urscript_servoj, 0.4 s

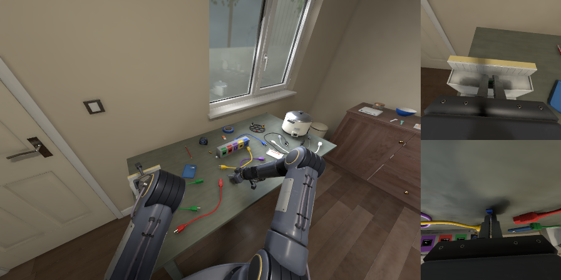R joints 41 53 10 87 58 22 55, 585 -362 16, 61 36 -71, -50 86 0, 4. L joints -44 76 -59 90 141 10 84, 679 149 101, 75 16 -64, 21 -98 0, 11. Torso joints 523. Base. Camera 55 -31 772, 76 -27 -60, -33 -94 0
servoj([0.7135, 0.9195, 0.1717, 1.5242, 1.0049, 0.3808, 0.9572]) # right
rq_move(247) # right
servoj([-0.7734, 1.3344, -1.0334, 1.5648, 2.4650, 0.1742, 1.4622]) # left
rq_move(230) # left
set_torso([0.523])
set_base([0.000, 0.000, 0.0000])

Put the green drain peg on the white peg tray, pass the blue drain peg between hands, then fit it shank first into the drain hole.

servoj([0.6641, 0.8159, 0.1293, 1.5699, 0.9788, 0.4165, 1.0319]) # right
rq_move(255) # right
servoj([-0.7751, 1.2420, -0.9956, 1.5737, 2.4054, 0.1187, 1.4443]) # left
rq_move(255) # left
